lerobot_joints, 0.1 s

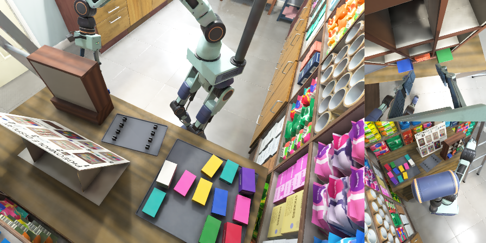R joints 21 40 -4 83 29 49 -79, 635 -162 1004, 30 22 -93, 61 -79 1, 67. Torso joints 397. Base. Camera 669 684 1656, -35 -46 -82, -85 52 7
{"j1.pos": 20.6, "j2.pos": 39.7, "j3.pos": -3.9, "j4.pos": 83.4, "j5.pos": 28.5, "j6.pos": 49.3, "j7.pos": -78.6, "grip.pos": 49, "t1.pos": 396.9, "forward.pos": 0.0, "left.pos": 0.0, "turn_left.pos": 0.0}

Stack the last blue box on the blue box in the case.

{"j1.pos": 17.5, "j2.pos": 33.6, "j3.pos": -3.5, "j4.pos": 94.8, "j5.pos": 27.9, "j6.pos": 44.4, "j7.pos": -77.3, "grip.pos": 49, "t1.pos": 396.9, "forward.pos": 0.0, "left.pos": -0.1, "turn_left.pos": 0.0}
